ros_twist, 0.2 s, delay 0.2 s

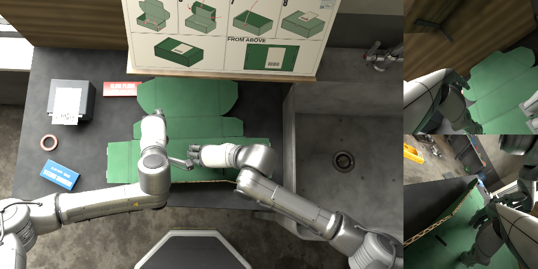R 539 -54 18, 33 9 -94, -7 100 7, 64, tips 12 12 134, 24 91 135, 6 93 135, -11 94 131. L 601 94 85, 18 7 -98, -97 -13 -19, 59, tips 10 0 134, 16 -104 136, 6 -47 80, -11 -44 71. Base. Camera 381 -25 1079, 20 0 -98, 1 -100 1

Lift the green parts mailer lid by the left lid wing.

right_twist: {linear: {x: -0.009, y: -0.003, z: -0.002}, angular: {x: 0.14, y: -0.61, z: 0.04}}
right_gripper: {position: 0.071}
right_thumb: {thumb_x: -0.001, thumb_y: -0.006, thumb_z: 0.000}
right_index: {index_x: 0.003, index_y: 0.007, index_z: 0.002}
right_middle: {middle_x: 0.000, middle_y: 0.000, middle_z: 0.000}
right_ring: {ring_x: 0.000, ring_y: 0.000, ring_z: 0.000}
left_twist: {linear: {x: 0.197, y: 0.046, z: -0.061}, angular: {x: 0.02, y: 0.11, z: 0.29}}
left_gripper: {position: 0.062}
left_thumb: {thumb_x: 0.000, thumb_y: 0.000, thumb_z: 0.000}
left_index: {index_x: 0.000, index_y: 0.000, index_z: 0.000}
left_middle: {middle_x: 0.000, middle_y: 0.000, middle_z: 0.000}
left_ring: {ring_x: 0.000, ring_y: 0.000, ring_z: 0.000}
cmd_vel: {linear: {x: 0.000, y: 0.000}, angular: {z: 0.00}}
